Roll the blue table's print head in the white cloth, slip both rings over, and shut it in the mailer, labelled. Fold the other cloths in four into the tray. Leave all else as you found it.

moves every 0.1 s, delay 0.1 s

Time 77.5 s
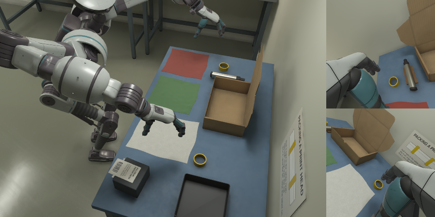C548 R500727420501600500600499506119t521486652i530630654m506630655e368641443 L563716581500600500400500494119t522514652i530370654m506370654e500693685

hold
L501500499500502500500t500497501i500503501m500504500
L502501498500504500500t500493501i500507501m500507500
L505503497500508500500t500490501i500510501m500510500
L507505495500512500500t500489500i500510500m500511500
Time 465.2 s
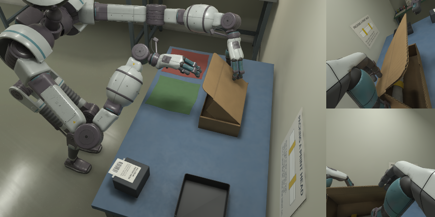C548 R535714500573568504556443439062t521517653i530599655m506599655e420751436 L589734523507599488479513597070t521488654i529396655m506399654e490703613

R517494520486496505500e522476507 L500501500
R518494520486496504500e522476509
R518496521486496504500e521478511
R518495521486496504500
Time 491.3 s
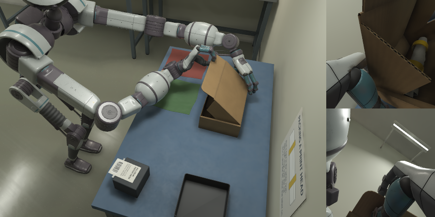C548 R567712522595498469498400501014t520512654i529546633m507548630e437742453 L609759523520595476457530585105t521505654i530379655m506379654e488717605

Ri501493495
Ri500492494
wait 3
R499499500499500498500
R499500500499500497500
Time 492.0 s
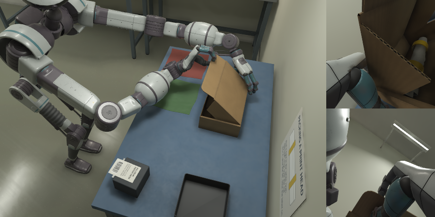C548 R567712522595498469498400500014t521512654i529545633m508548630e437742453 L609759523520595476457530585105t521505654i530379655m506379654e488717605

R499501500499500496500
R499502499498500496500
R499503499498500495500
R499503498498500495500
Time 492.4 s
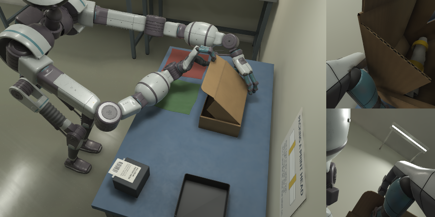C548 R566712522595495469495400502014t521512654i529545633m508548630e437742453 L609759523520595476457530585105t521505654i530379655m506379654e488717605

R500504499498500495500
R500504498498501495500
R500505499
R500505498499500497500
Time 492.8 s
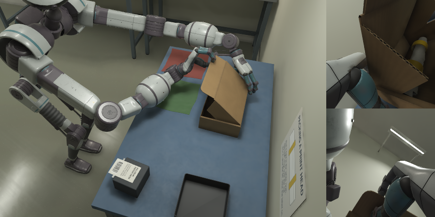C548 R566713521594489469490401503013t521513654i529545633m508548630e437743454 L609759523520595476457530585105t521505654i530379655m506379654e488717605

R500505499
R501505499499500498500
R501505499 Li500501500
R502505499499500498500
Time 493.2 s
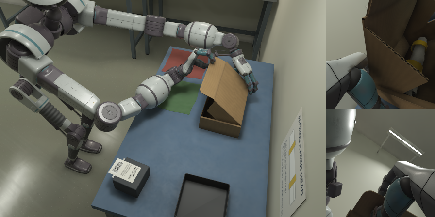C548 R566714521594488469488401504012t521514654i529545633m508547629e437744455 L609759523520595476457530585106t521505654i530378655m506379654e488717605

R502505499
R502504499i499501501m499501502 Li500502500
Rm499502503
Ri499501501m499503503
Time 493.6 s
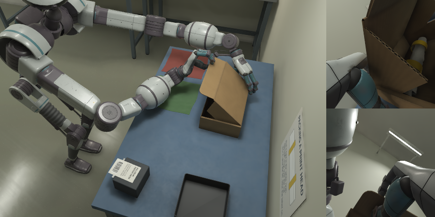C548 R566716521594487469488401504010t521517654i529546634m507548631e436744455 L609759523520595476457530585105t521505654i530379654m506379654e488717605

Ri500497498m499500501
Ri500493495m500497498
Ri500490492m500494495 Li500502501
hold
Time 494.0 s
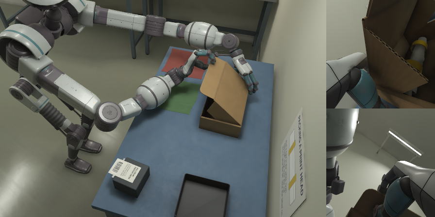C548 R566716521594487469487401504010t521518654i529548635m507550633e436744455 L609759523520595476457530585105t521505654i530379654m506379654e488717605

R501502500
R501503500i499496497m501498497
R501504500500501499500i499495496m501498496 Li501502500
R501505500i499494495m502498495
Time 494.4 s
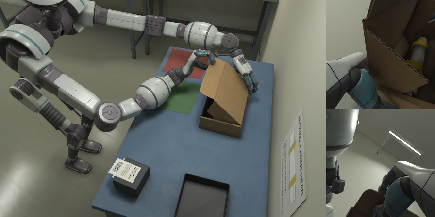C548 R566716521594487469488401504009t521518654i529547634m507548631e436745455 L609759523520595476457530585105t521505654i529379655m506379654e488717605

R501506500500501500500i499493493m502497494
R502506500i500491492 L500500500500500500500i501502501
R502506500499501500500i500491492m500496496
R503506499
